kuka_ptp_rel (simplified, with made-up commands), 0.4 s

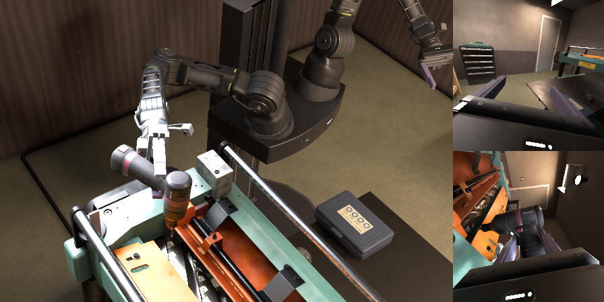R joints -22 -76 -53 109 -70 13 75, 196 -783 273, 74 -67 5, 4 12 99, 54. L joints -15 -8 -60 135 74 65 29, 455 274 128, 76 -63 -14, -65 -75 -15, 110. Torso joints 579. Camera 858 -1438 1269, -43 58 -69, 76 64 7

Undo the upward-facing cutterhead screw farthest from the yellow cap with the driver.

R: PTP_REL {A1 -0.05, A2 -1.36, A3 -2.50, A4 1.00, A5 0.70, A6 -2.00, A7 -2.92}
R: GRIP(44.6)
L: PTP_REL {A1 -0.03, A2 0.24, A3 -0.15, A4 0.01, A5 0.14, A6 0.18, A7 -0.21}
